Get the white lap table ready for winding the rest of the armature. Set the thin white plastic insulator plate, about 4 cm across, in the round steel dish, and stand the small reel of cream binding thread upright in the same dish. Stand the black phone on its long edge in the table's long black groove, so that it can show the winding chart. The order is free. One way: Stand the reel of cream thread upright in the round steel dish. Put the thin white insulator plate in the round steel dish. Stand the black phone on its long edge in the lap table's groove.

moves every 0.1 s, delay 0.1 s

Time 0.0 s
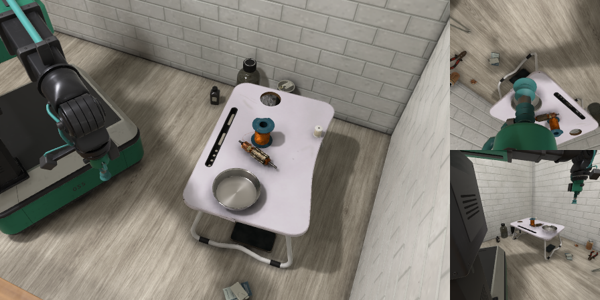C552 R436684375500600500436500577040e421634396

hold
R509503506
R523507515
R534511523
R541513528
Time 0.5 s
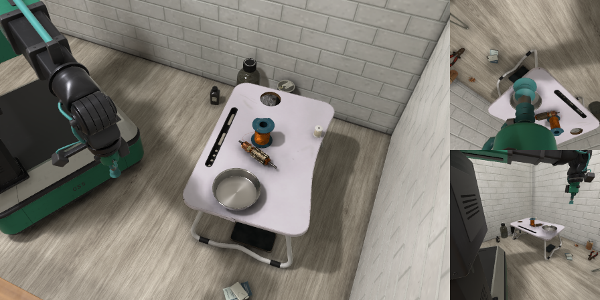C552 R443686380500600500436500577040e425635398

R544514530
R544514529
R544514529
R543514529
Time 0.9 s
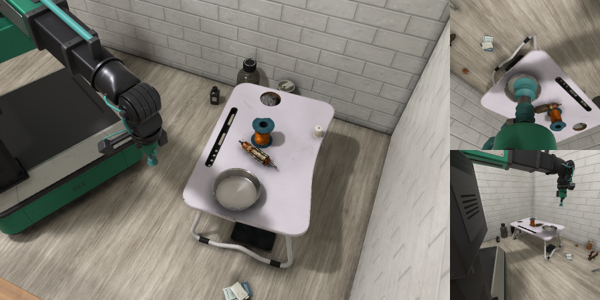C552 R464693394500600500436500577040e445642411

R544514530
R545514531
R544514530
R544514529
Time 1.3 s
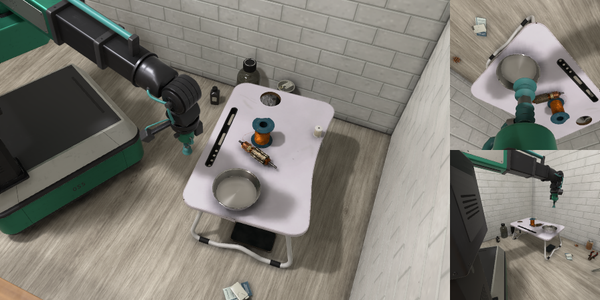C552 R481699406500600500436500577040e458646419

R544514529
R544513530
R544514530
R544514529
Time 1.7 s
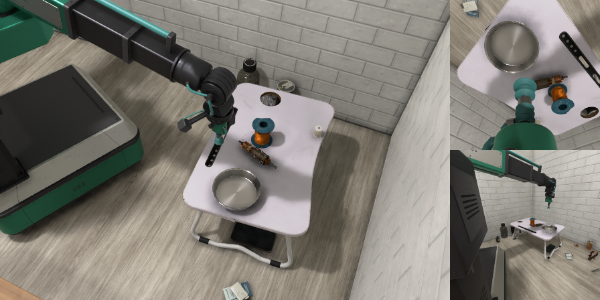C552 R500705419500600500436500577040e476652429

R544514529
R544514530
R543514529
R544514529
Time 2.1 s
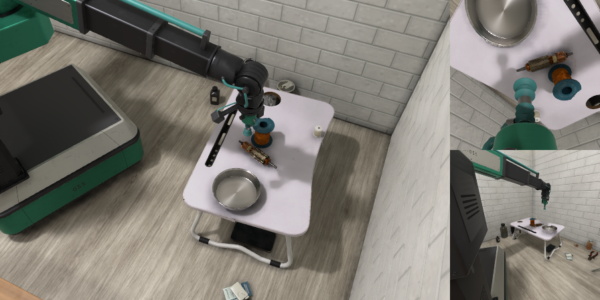C552 R519711432500600500436500577040e494657440

R545514530
R544514530
R544515530
R544516530
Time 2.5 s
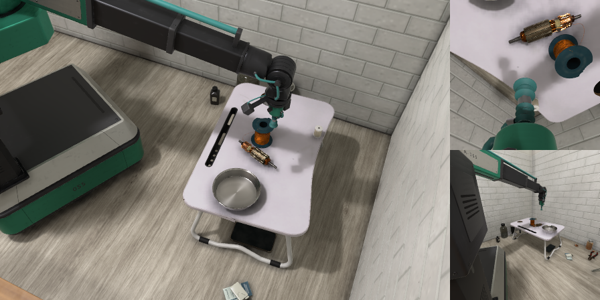C552 R539717445500600500436500577040e513663450

R545516530
R545516530
R543517528
R542519528
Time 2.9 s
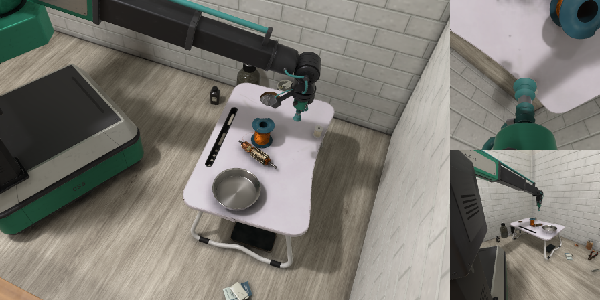C552 R560726460500600500436500577040e536672464

R541523528
R538527526
R531530521
R520531513
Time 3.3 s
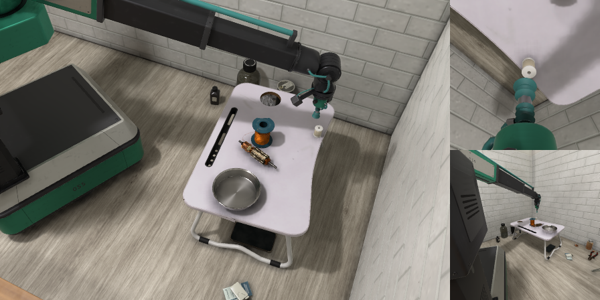C552 R575735470500600500436500577040e549679472

R510522507
R503510503
R500501500
hold
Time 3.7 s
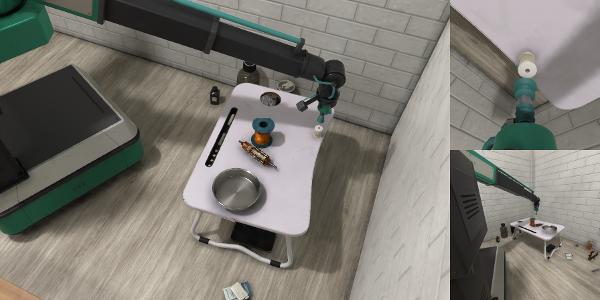C552 R579743472500600500436500577040e555688475

hold
R500500500
R500503501
R502514503
R503523504500500500460
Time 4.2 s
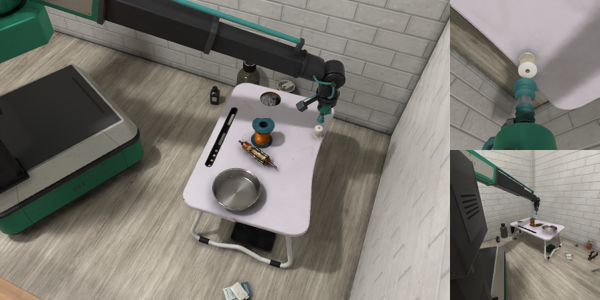C552 R579743473500600500436500577040e555688475

R503523503
R501517502
R500513501
R500509500
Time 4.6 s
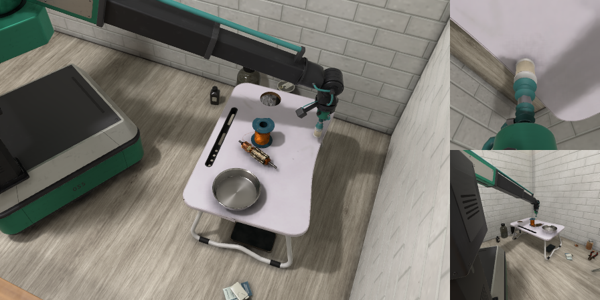C552 R580753474500600500436500577000e556697477

hold
hold
hold
R500502500
R500497500
